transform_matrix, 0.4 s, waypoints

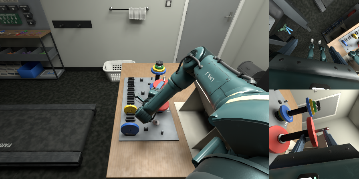R 468 -499 211, 41 -91 1, -1 1 100, 62. L 547 180 496, 0 0 -100, 0 -100 0, 110. Base. Head -36 39. Camera 99 -51 657, 63 -46 -63, -59 -81 0
right matrix: 0.914 -0.008 0.406 0.468 0.406 0.010 -0.914 -0.499 0.003 1.000 0.013 0.211; gripper: 0.062
left matrix: 1.000 0.000 -0.001 0.547 0.000 -1.000 0.000 0.180 -0.001 0.000 -1.000 0.496; gripper: 0.110
base: 0.000 0.000 0.000
head: -0.633 0.677

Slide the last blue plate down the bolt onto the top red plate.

right matrix: 0.914 -0.002 0.407 0.468 0.407 0.008 -0.914 -0.499 -0.002 1.000 0.008 0.211; gripper: 0.110
